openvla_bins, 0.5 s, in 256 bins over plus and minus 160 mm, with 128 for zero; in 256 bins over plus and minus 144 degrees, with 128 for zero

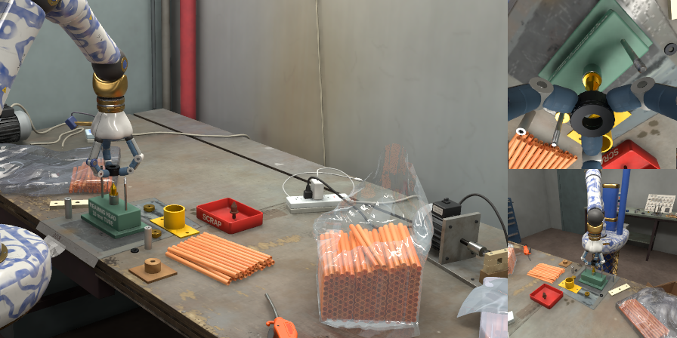R -313 13 1820, -3 95 31, 60 -24 76, 26, tips 0 -21 131, 19 10 132, -18 10 131. Base. Camera 718, 2 -95 -32

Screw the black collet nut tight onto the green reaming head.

127 149 135 128 128 128 20 128 128 128 128 128 128 127 127 128 128 128 128
